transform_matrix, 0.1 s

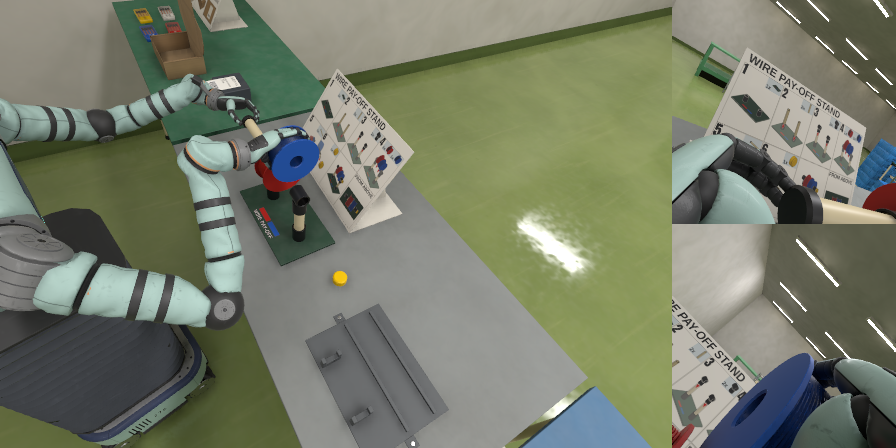R 582 -227 281, 66 -12 -74, 73 -14 67, 81, tips 14 -11 103, 18 95 100, 4 95 102. L 643 58 179, -19 -97 -18, -98 19 0, 30, tips 12 -17 104, 17 -61 105, 3 -60 105. Base. Camera 208 -742 833, 46 42 -78, 75 -66 9
right matrix: 0.185 0.730 0.658 0.582 0.983 -0.144 -0.117 -0.227 0.009 0.668 -0.744 0.281; gripper: 0.081; thumb: 0.014 -0.011 0.103; index: 0.018 0.095 0.100; middle: 0.004 0.095 0.102
left matrix: -0.029 -0.982 -0.186 0.643 -0.174 0.189 -0.967 0.058 0.984 0.005 -0.176 0.179; gripper: 0.030; thumb: 0.012 -0.017 0.104; index: 0.017 -0.061 0.105; middle: 0.003 -0.060 0.105
base: 0.000 0.000 0.000

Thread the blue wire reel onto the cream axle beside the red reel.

right matrix: 0.182 0.731 0.658 0.582 0.983 -0.142 -0.114 -0.222 0.010 0.668 -0.744 0.275; gripper: 0.078; thumb: 0.013 0.018 0.105; index: 0.018 0.079 0.104; middle: 0.004 0.080 0.104
left matrix: -0.030 -0.982 -0.186 0.643 -0.173 0.189 -0.967 0.058 0.984 0.003 -0.176 0.179; gripper: 0.015; thumb: 0.013 -0.043 0.096; index: 0.017 -0.043 0.100; middle: 0.004 -0.051 0.102
